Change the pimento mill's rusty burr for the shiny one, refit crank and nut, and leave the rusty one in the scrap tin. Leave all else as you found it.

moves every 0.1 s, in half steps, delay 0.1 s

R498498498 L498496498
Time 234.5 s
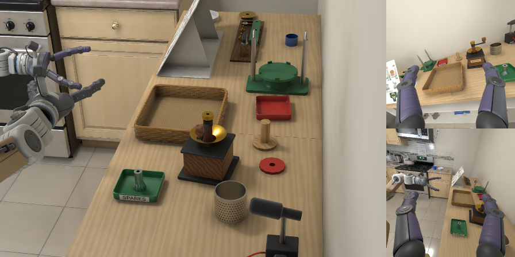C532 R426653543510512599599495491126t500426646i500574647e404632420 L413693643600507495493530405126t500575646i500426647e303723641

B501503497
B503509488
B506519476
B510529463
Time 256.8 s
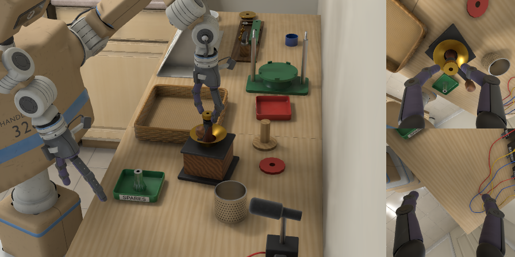C532 R431705521529596495567476430126t500426646i500574647e367616497 L501709603500600500537500407041t500529646i500471646e473627650

L496496501500616500500
L498498502500620500500e505506497
L498496502500618500500t500496500i500505500
L498498502500618500500i500510500e503504496
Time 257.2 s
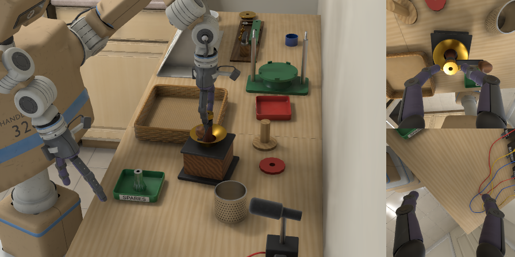C532 R431705521529596495567476430126t500426646i500574647e367616497 L501709603500600500456500410040t500528646i500472646e473627650

L498496500500610500500t500496500i500505500
L498498502500570500500t500496500i500505500
L498498500500530500500t500496500i500503500
L496498499t500501500i500501500
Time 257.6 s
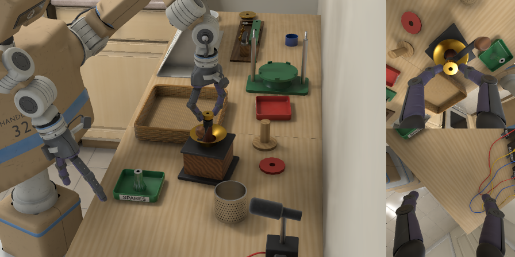C532 R431705521529596495567476430126t500426646i500574647e367616497 L501709603500600501417500444028t500523646i500478646e472626650

Lt500492498i500514496
L496496501498492500500t500482493i500529487
L498498502498454500500t500474488i500539479
L496496499500412500500t500477489i500535481
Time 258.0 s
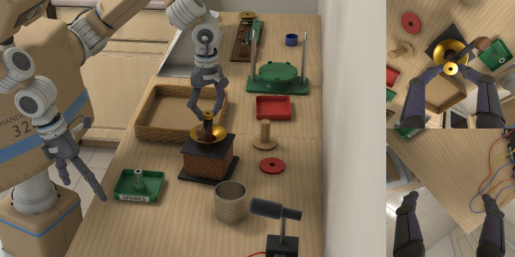C532 R431705521529596495567476430126t500426646i500574647e367616497 L501709603500600500424500435023t500520645i500481646e473627651

L496496499500386500500t500479491i500532484
L496496499500384500500t500481493i500529487
L498496502500382500500t500483493i500528487e507510495
L498496502500382500500t500483494i500526489
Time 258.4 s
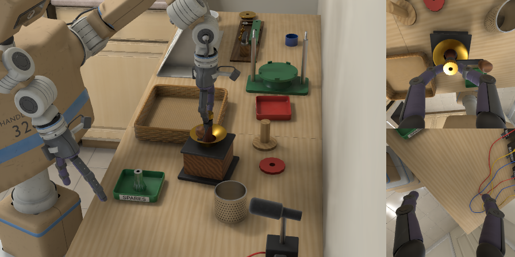C532 R431705521529596495567476430126t500426646i500574647e367616497 L501709603500600500494500400023t500520645i500481646e475630651

L496496499500382498500t500484494i500525490e499500492
L498496502500382500500i500524490e499498492
L498496502500382500500t500485495i500523491e497496492
L498498502500382500500t500486495i500522491e501500492
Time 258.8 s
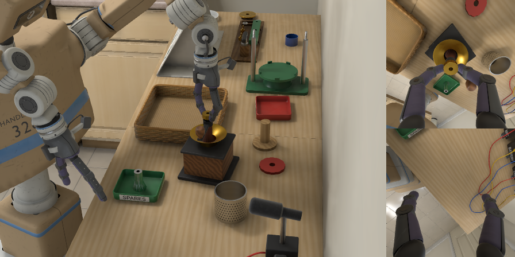C532 R431705521529596495567476430126t500426646i500574647e367616497 L501709603500600500570500428023t500521645i500481646e475630651

L498496502500382500500i500521492e499500492
L498496502500382500500t500487495i500520492
L498498502500382500500i500519493e501502494
L498498502500382500500t500488496i500518493e499498494
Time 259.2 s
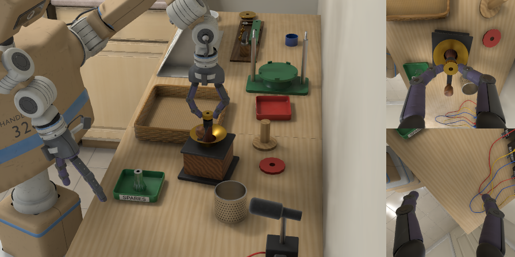C532 R431705521529596495567476430126t500426646i500574647e367616497 L501709603500600500600500503023t500521645i500481646e475630651

L498496502500382500500
L496496501500382500500e501502494
L495498503500382500500
L495498503500382500500e499498496
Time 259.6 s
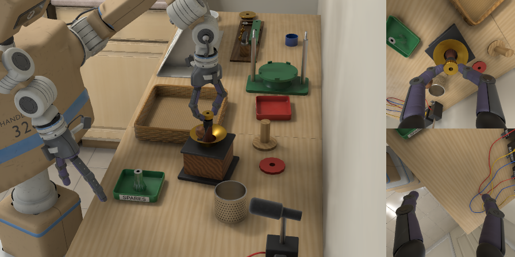C532 R431705521529596495567476430126t500426646i500574647e367616497 L501709603501600500566499575024t500521646i500481646e475630651

L495498503500382500500i500517494e499500496
L495496503500380500500t500489496e497498493
L496498501500384500500e501502494
L496498501500382500500e501500494
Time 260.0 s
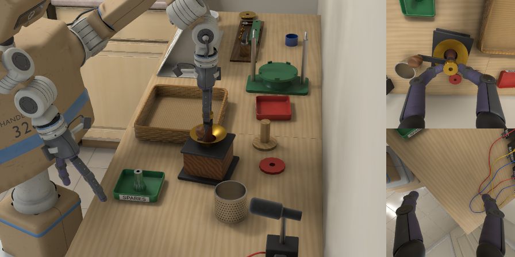C532 R431705521529596495567476430126t500426646i500574647e367616497 L501709603500600500499500600024t500521645i500480647e475630651

L496498501500382500500t500490497i500516494e503502496
L496498501498382500500e501502496
L496498501498382500500
L496496501500388500500t500493498i500512496
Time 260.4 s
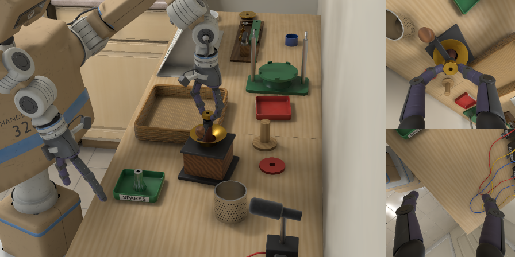C532 R431705521529596495567476430126t500426646i500574647e367616497 L501709603501600500419500559024t500520646i500480647e475630651

L496498501500426500500t500498499i500504499
L496498499500470500500t500501500i500499500
L496498499500532500500t500503500i500497500e495492495
L496498501500582500500t500505500i500496500
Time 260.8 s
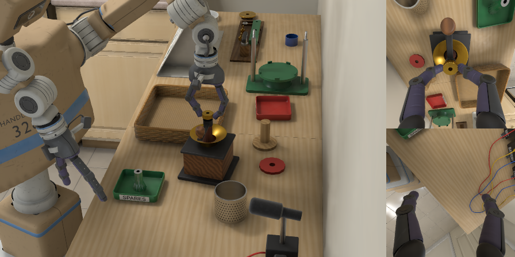C532 R431705521529596495567476430126t500426646i500574647e367616497 L501709603500600500408500539028t500522646i500478647e476631651

L496496499500606500500t500509500i500492500
L496498499500612500500t500506500
L498498500500614500500t500503500i500496499e485484490
L498498502500612500500
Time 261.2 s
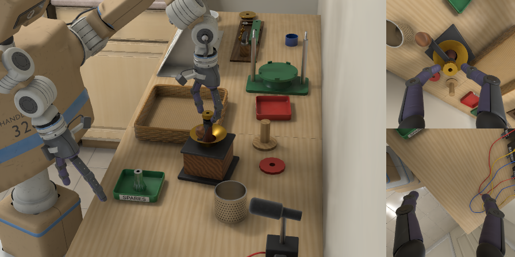C532 R431705521529596495567476430126t500426646i500574647e367616497 L501709603500600500460500592042t500529646i500471647e474628651

L498496502500612500500e495494493
L498496502500612500500
L498498502500612500500e503504494
L498498502500614500500i500500501e505506495
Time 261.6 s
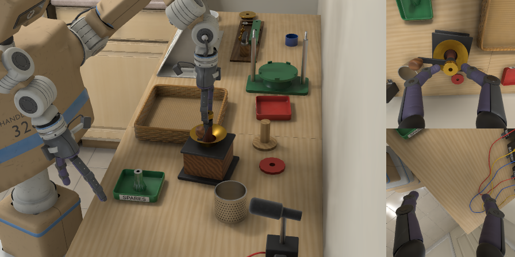C532 R431705521529596495567476430126t500426646i500574647e367616497 L501709603500600500527500596042t500529646i500471646e473627651

L498498502500610500500
L498496500500610500500e503504494
L496496499500612498500
L496498499500612500500
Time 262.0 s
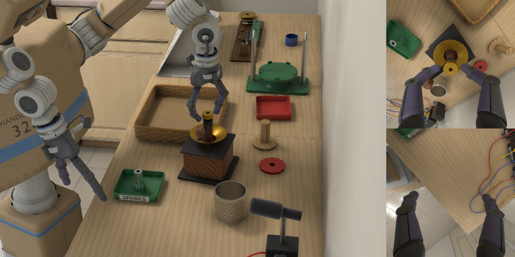C532 R431705521529596495567476430126t500426646i500574647e367616497 L501709603500600500587500549042t500529646i500471647e473627651

L496498501500612500500e501500494
L498498502500610500500e507508497
L498498502500610498500
L498498500500614498500e501504494
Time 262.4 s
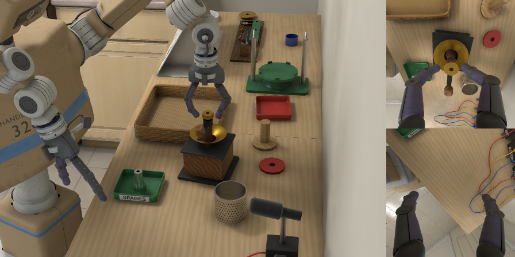C532 R431705521529596495567476430126t500426646i500574647e367616497 L501709603500600500593500463042t500529646i500471647e473627651

L496496499500612500500
L498498502500612500500e505504495
L498496502500610500500
L498498502500610500500e505504497
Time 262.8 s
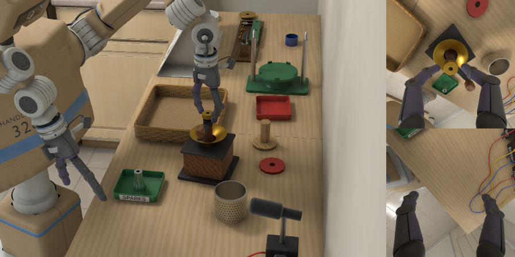C532 R431705521529596495567476430126t500426646i500574647e367616497 L501709603500600500548500412042t500529646i500471647e473627651

L498496502500610500500
L498498502500612500500t500496501i500506500e501504496
L496496499500610500500e503504496
L496498499500606500500t500495500
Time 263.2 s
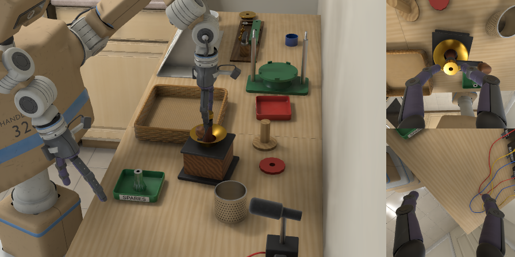C532 R431705521529596495567476430126t500426646i500574647e367616497 L501709603500600500464500407035t500527646i500475647e473627651

L498496500500570500500t500494500i500506500
L498498502t500494498i500507498
Lt500484494i500523491
Lt500482493i500527488
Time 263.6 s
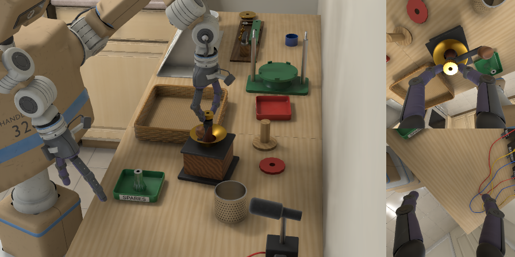C532 R431705521529596495567476430126t500426646i500574647e367616497 L501709603500600501437500422026t500522646i500479647e472626650

L496498499500494500500t500484494i500525490
L496496499500458500500i500524490
L496496499500416500500
L498496502500392498500
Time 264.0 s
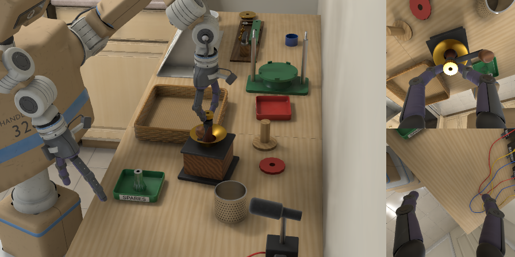C532 R431705521529596495567476430126t500426646i500574647e367616497 L501709603500600500461500408023t500520645i500480646e473628651

L498496502500388498500
L498496502500390500500e507510497
L498496502500388500500
L498496502500390500500e499498494
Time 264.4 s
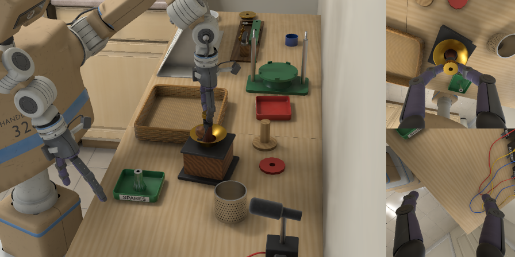C532 R431705521529596495567476430126t500426646i500574647e367616497 L501709603500600500538500407023t500520645i500481646e475630651

L498496502500390500500i500522491
L498496502500388500500e497498493
L498498502500388500500
L496496501500388498500e497496493
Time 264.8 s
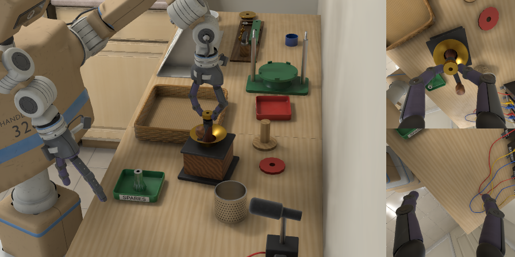C532 R431705521529596495567476430126t500426646i500574647e367616497 L501709603500600500587500452023t500520645i500480646e475630651

L496496501500388500500
L496496501500388500500e499498494
L498496502500390500500
L495496503500390500500e497498493
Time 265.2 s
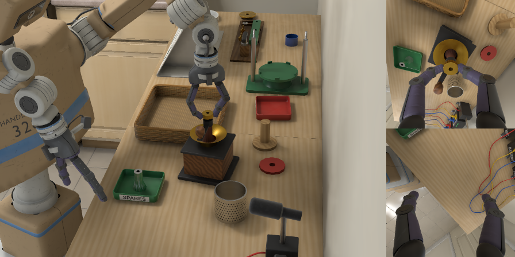C532 R431705521529596495567476430126t500426646i500574647e367616497 L501709603500600500593499537024t500520645i500480646e475630651

L495496503500390500500
L496496501500388500500e497496493
L496496501500390500500e499498494
L496496501500388500500e501500494
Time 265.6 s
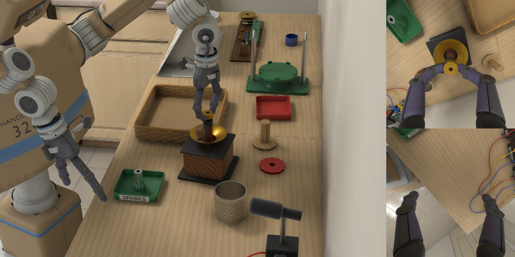C532 R431705521529596495567476430126t500426646i500574647e367616497 L501709603500600500541499591024t500520645i500480646e475629651

L496496501500388500500e501502496
L496496501500390500500e501502496
L496496501500388500500e499500496
L496496501498388500500t500486495i500522491
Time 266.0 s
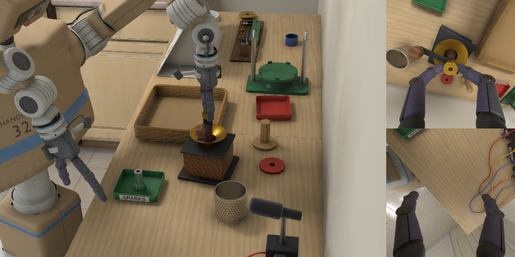C532 R431705521529596495567476430126t500426646i500574647e367616497 L501709603500600501465500594024t500520645i500480646e475629651

L496496501500386500500e499500496
L496496501500390500500i500521492
L496496501500396500500t500490496i500516494
L496496499500430500500t500497499i500506498e507510497
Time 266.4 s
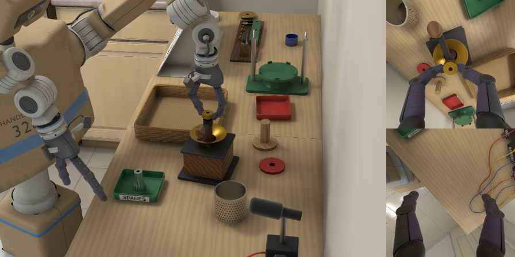C532 R431705521529596495567476430126t500426646i500574647e367616497 L501709603500600500410500543024t500520645i500480646e476631651

L496496499500472500500t500501500i500499500
L496496499500534500500t500503500i500497500
L496498499500584500500t500505500i500496500e491488495
L496498501500610500500t500508500i500493500
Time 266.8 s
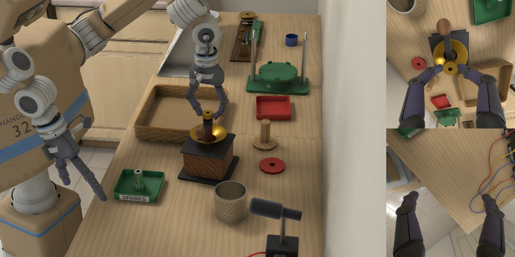C532 R431705521529596495567476430126t500426646i500574647e367616497 L501709603500600500416500555030t500523645i500477646e475630651

L498498502500612500500t500506500
L498498502500614500500i500496500
L498498500500616500500
L498496500500616500500
